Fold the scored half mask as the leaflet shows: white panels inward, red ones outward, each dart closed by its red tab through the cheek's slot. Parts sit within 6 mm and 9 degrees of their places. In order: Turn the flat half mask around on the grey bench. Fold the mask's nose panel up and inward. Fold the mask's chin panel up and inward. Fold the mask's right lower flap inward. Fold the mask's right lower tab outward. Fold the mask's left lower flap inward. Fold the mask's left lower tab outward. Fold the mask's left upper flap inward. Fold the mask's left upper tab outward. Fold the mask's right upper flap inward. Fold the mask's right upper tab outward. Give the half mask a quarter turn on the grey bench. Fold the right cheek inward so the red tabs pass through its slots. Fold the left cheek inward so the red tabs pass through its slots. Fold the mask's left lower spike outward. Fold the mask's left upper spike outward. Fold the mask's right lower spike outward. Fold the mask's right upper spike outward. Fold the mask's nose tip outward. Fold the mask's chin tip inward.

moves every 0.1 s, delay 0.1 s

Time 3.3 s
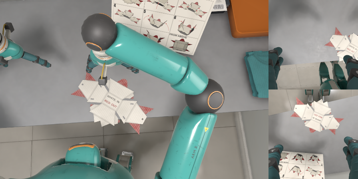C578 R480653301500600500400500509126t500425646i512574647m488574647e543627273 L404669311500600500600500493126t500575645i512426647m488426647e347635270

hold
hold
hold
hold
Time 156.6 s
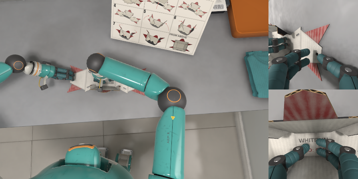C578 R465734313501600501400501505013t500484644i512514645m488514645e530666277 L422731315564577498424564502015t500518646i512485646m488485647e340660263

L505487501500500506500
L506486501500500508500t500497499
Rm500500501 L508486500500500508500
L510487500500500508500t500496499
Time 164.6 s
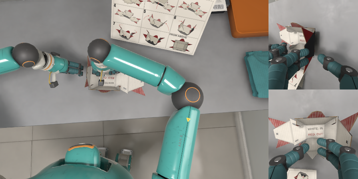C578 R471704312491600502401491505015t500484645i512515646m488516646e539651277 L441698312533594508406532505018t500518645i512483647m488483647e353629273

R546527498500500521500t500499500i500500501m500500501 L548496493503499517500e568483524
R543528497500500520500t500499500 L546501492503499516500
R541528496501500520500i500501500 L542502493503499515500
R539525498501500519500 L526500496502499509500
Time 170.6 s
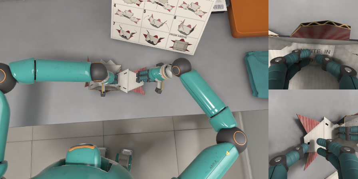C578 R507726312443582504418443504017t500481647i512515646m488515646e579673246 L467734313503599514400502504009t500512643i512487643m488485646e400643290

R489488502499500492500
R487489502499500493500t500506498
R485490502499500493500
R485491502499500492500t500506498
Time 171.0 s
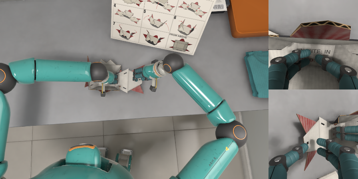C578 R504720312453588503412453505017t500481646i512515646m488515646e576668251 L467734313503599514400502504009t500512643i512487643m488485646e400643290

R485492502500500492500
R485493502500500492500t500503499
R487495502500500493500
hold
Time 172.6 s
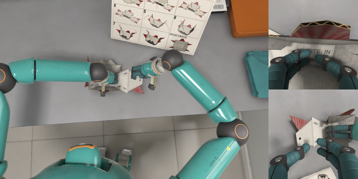C578 R503712312453588503412453505014t500484645i512515646m488515646e577665252 L467734313503599514400502504009t500512643i512487643m488485646e400643290

hold
R500502501
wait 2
R499501501
hold
R501502501500500501500t500502500i500498500m500498500
R511515500500499513500t500505500i500496500m500496500
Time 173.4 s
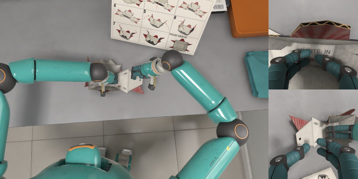C578 R503713312453588503412453505014t500484645i512515646m488515646e577665252 L467734313503599514400502504009t500512643i512487643m488485646e400643290

R525533498500499527500
R532541498501499533500t500505500i500496500m500496500
R528538500502500532500t500505500i500496500m500496500
R507526501502500521500t500505500i500496500m500496500
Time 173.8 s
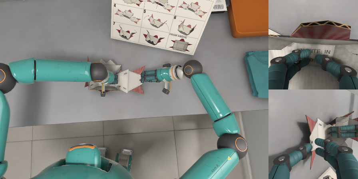C578 R513726311424564503436424503004t500490645i512511646m488511646e581677240 L467734313503599514400502504009t500512643i512487643m488485646e400643290

R486514502501500508500t500504500i500496500m500496500
R475505502i500496500m500496500e493504506
R471503501i500501501m500501501e494502507
R466503501t500504498i500503502m500503502e492505508 Lt500502502i500495503
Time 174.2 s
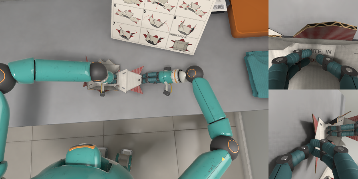C578 R509730312416554505446416503000t500493646i512501643m488501644e578686238 L466733313501599515400501503011t500516643i512489644m488485646e400643290

R462505501e490507509 Lt500497500i500496502m500501499
R461504501t500508496i500505503m500505503e489507510 Lt500490498i500499500m500504498
R463503500e489507510 Lt500484496i500502500m500506498
R473500503t500508497m500502501e491503509 Li500502500
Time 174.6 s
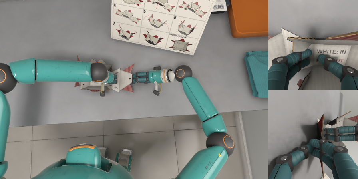C578 R496731312416554504446416503000t500494645i512502644m488502644e575688241 L466733313500599515400500503013t500518644i512488644m488487645e400643290

R483494505t500507497i500500501 Li500502500
R488492504t500507497m500499500 Lt500499500i500499502m500499500
R491491502t500508497i500498500m500498500 Lt500503502i500497503m500497501
R494492501t500509496m500497499 Lt500505502i500495503m500496501
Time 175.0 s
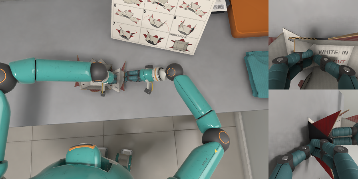C578 R489728314416554504446416503000t500495645i512503644m488503644e572688244 L466734314502599515400501503001t500509642i512491642m488490644e400643290

R496495501t500510495i500497499 Lt500506503i500494504m500496501
R497497501t500505497i500499500m500499500 Lm500497501
R496497501t500502499i500502501m500502501 Lt500507503i500493504m500497501
R496498501
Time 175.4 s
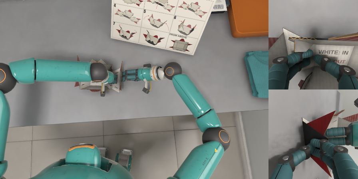C578 R487725314416554504446416503000t500496645i512502644m488503645e572687245 L466734313502599515400502504003t500510642i512492642m488487645e400643290

R496498501i500502501 Lm500497501
R497499501
Lt500507503i500492504
R504500501
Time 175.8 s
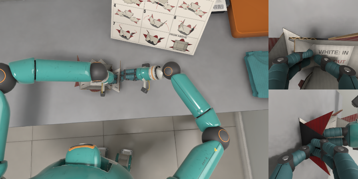C578 R486724314416554504446416503000t500495646i512503645m488504645e571687246 L466734313502599515400502504004t500510642i512492642m488487645e400643290

R510499500
R515497500500500499500t500500499i500503501m500503501
R516495500499500497500t500494500i500508502m500507502
R516494500499500495500t500489500i500511502m500510502
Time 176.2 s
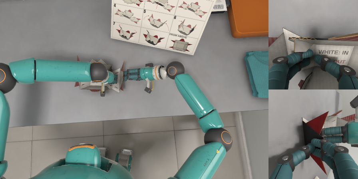C578 R491723314417555504445416502000t500495645i512504645m488505645e573686245 L466734313502599515400502504004t500510642i512492642m488487645e400643290

R516493500500500494500m500509501 Lt500508503
R516493500500500494500
R515493500499500495500e508484499
R510495500499500496500e506488500
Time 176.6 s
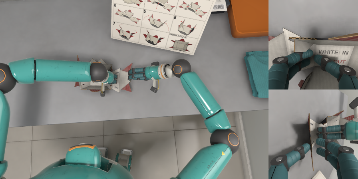C578 R499720313422563504438422503013t500484646i512514647m488515647e578679244 L466734313502599515400502504004t500510642i512492642m488487645e400643290

R504498500
hold
hold
R503507501t500503500i500497500m500497500 L497501498
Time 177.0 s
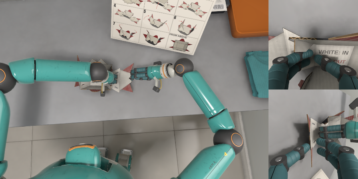C578 R500719313423564504436423503014t500484646i512515647m488515647e578678244 L466734313502599515400502504004t500510642i512492642m488487645e400643290

R507514501500500501500t500505500i500494500m500495500 L496494498
R507517501500500503500t500505500m500495500 L491492500t500504502
R505517501501499505500t500505500i500494500m500495500 L484492501500499500500t500500501i500498501
R502519500500499507500t500505500i500494500m500495500 L478497501t500501501i500498501m500499501e483492498
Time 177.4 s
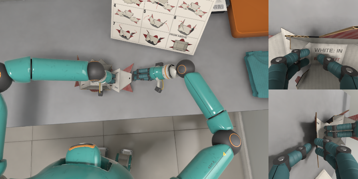C578 R502724313421561504439421503004t500489646i512510647m488511647e578681243 L463731313502599514400501503016t500517645i512484646m488484646e398642290

R499517500500499509500t500505500m500495500 L478501502500499500500
R500511500500500507500t500503499i500497499m500497499 L485506502500499500500m500499500
R500506500t500510495i500491496m500491496 L494511500
Rt500518490i500484492m500485493 L499513499
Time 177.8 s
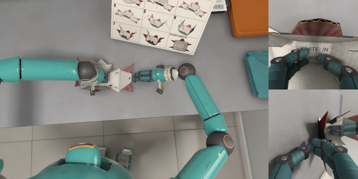C578 R502730313415553503447415502000t500494645i512505647m488506646e575687241 L456732314502599514400501502017t500518645i512483647m488483647e391640289

R500501500t500519489i500484492m500485493 L500513499
Rt500512494i500490495m500491496 L499513499
Rt500505498i500496498m500497499 L498513499499500501500
Rt500499500i500501500m500502500 L498513499
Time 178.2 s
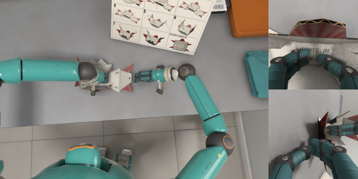C578 R502730313415553503447415502000t500497644i512502646m488502645e575688241 L456733314502599515400502502017t500518645i512484645m488483646e391641289

Rt500499500m500501500 Li500498502
hold
Li500497503
R500499502 Lt500500501
hold
R500499501 L498513499i500496503
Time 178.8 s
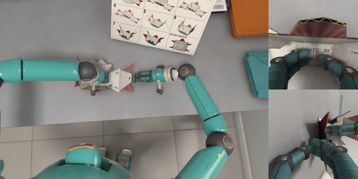C578 R502730313415553503447415502000t500495644i512504646m488504646e575688241 L456733314501599514400501502017t500518645i512484645m488483646e391641289

Lt500500501
hold
Rm500499500 Li500495504
R495502502500499500500
R486505503500499499500 Lt500500501i500494504
